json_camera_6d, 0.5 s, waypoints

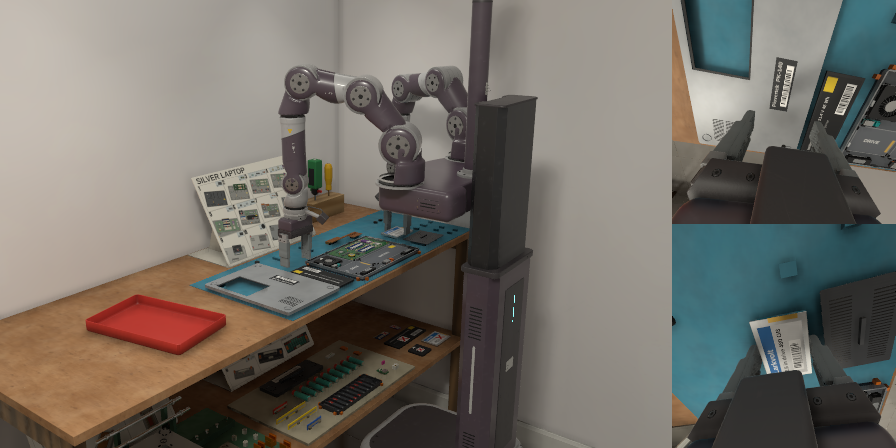R 215 17 2514, 1 96 29, 79 17 -59, 69. L -114 97 2032, -1 95 30, 62 -23 75, 80. Base. Camera 785, 0 -95 -30
{"right": {"position": [0.215, 0.017, 2.514], "rotation": [0.613, -0.234, 0.754, 0.790, 0.168, -0.590], "gripper": 0.069}, "left": {"position": [-0.114, 0.097, 2.032], "rotation": [-0.787, -0.190, 0.587, 0.617, -0.230, 0.753], "gripper": 0.080}, "base": [0.000, 0.000, 0.000]}

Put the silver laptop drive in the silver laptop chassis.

{"right": {"position": [0.208, -0.009, 2.490], "rotation": [0.614, -0.234, 0.754, 0.789, 0.167, -0.591], "gripper": 0.059}, "left": {"position": [-0.114, 0.097, 2.032], "rotation": [-0.787, -0.191, 0.587, 0.617, -0.231, 0.752], "gripper": 0.080}, "base": [0.000, 0.000, 0.000]}
